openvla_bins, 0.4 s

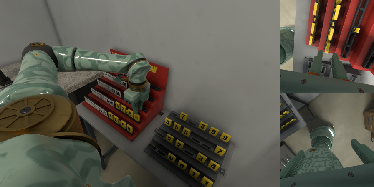R 286 147 16, 0 78 62, 56 51 -65, 110. L -11 68 596, 0 78 63, 63 -49 61, 22. Base. Head 56 38. Camera 552, 0 -78 -62

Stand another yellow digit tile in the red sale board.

128 128 128 128 128 128 255 180 137 91 127 128 128 51 128 128 128 128 128
